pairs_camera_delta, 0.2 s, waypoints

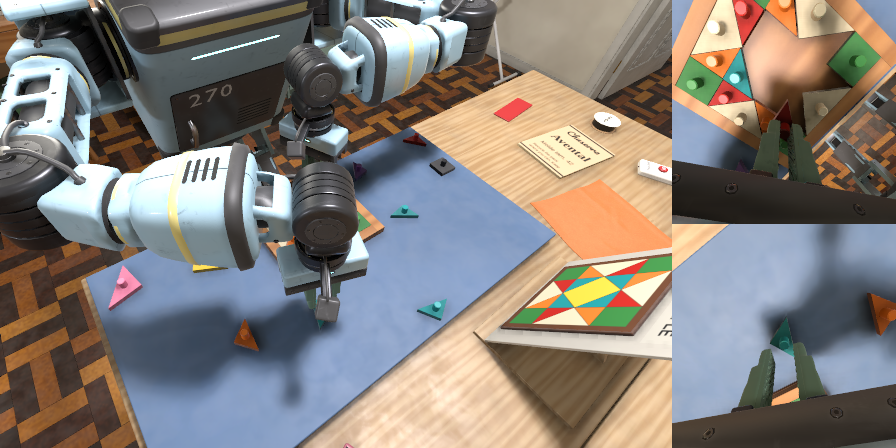R -22 111 549, -5 63 78, -95 21 -23, 22. L -43 -89 697, -4 63 78, -87 -40 28, 11. Base. Camera 578, 4 -63 -78

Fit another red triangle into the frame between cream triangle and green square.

R: position x=+0 y=+0 z=+0 rotation rx=+0.0 ry=-0.2 rz=-0.3 | L: position x=-14 y=-3 z=+4 rotation rx=-0.2 ry=+1.9 rz=+2.5 grip=-11 | base forward=-1 left=+0 turn_left=+0.0
